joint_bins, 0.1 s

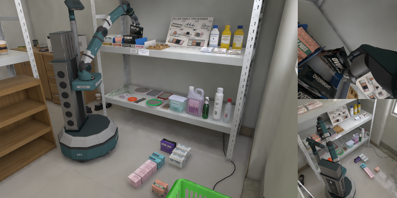R joints -48 30 29 81 -20, 466 456 1113, 20 -8 -98, 44 90 2, 19, tips 14 30 125, 21 64 126, 4 63 125. Torso joints 346. Base. Camera 683 -1653 1253, -4 92 -40, 100 4 -1

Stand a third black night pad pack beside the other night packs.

128 124 138 122 128 10 128 128 128 128 128 128 128 128 128 129 128 128 128
